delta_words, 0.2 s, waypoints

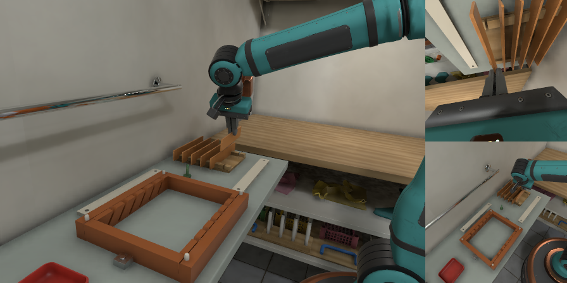R 75 228 843, 16 87 47, -93 -2 36, 3. Camera 345, 2 30 95, 100 -6 0

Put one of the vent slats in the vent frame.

R left 21 up 10 near 41 tipnear 2 ccw 11 tipleft 5 close 3
